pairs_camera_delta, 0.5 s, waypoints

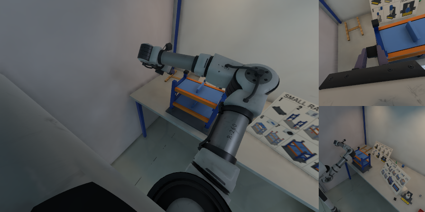R 64 -206 625, 52 2 86, 75 47 -46, 28. Base. Head 32 46. Camera 640, 0 -70 -72

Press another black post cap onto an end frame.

position x=+28 y=+34 z=+1 rotation rx=+0.0 ry=-2.1 rz=-2.2 grip=-27 | base forward=+0 left=+0 turn_left=+0.0
